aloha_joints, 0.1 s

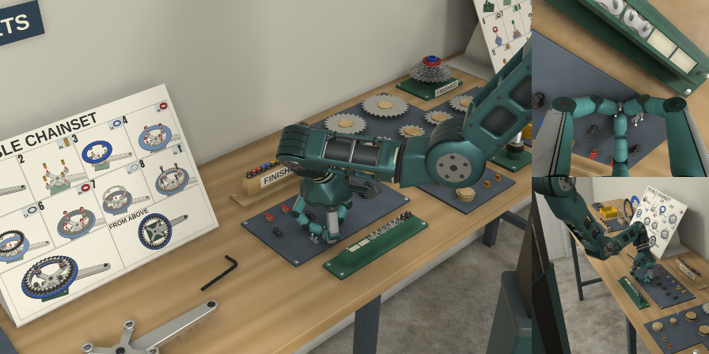R joints -76 23 67 -36 -108 -67, 236 367 -2, 0 0 -100, -73 68 0, 12, tips 0 -15 136, 12 7 136, -12 7 136. Torso joints 795. Base. Camera -808 364 843, 82 9 -56, 9 -100 -3
[-1.321, 0.408, 1.161, -0.631, -1.890, -1.174, 0.08, 0.000, -0.015, 0.136, 0.012, 0.007, 0.136, -0.012, 0.007, 0.136, 0.795, 0.000, 0.000, 0.000]

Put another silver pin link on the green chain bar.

[-1.325, 0.388, 1.226, -0.647, -1.908, -1.206, 0.06, 0.000, -0.013, 0.135, 0.010, 0.006, 0.135, -0.010, 0.006, 0.135, 0.795, 0.000, 0.000, -0.001]
